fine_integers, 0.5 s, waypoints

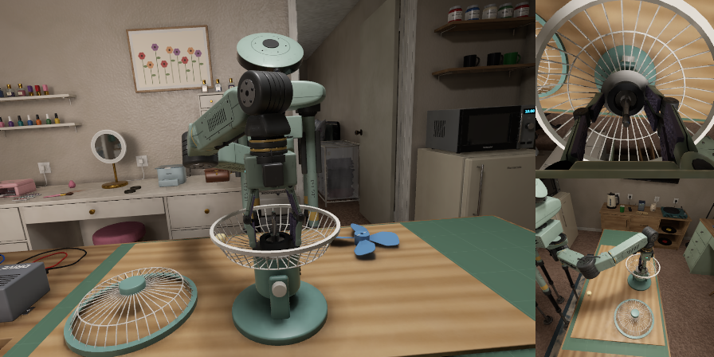R 794 14 160, 0 0 -100, -19 98 0, 64. Base. Camera 1278 49 366, -98 -8 -21, -7 100 -6
79450,1450,15992,-2926,31234,2,6432,0,0,0

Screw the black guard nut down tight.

79448,1484,15979,-2828,31250,6,4835,-1,-1,0
